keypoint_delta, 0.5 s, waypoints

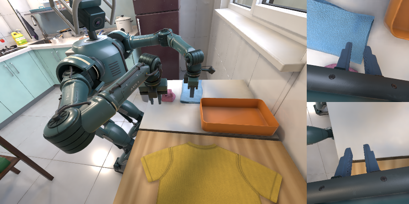R -34 387 493, 1 97 24, 100 1 -9, 24. L 159 450 615, 1 100 9, -23 9 -97, 25. Base. Camera 1269, -7 62 78, 99 12 0

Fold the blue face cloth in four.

R500500500 L496544495496501486504499512 B500500500
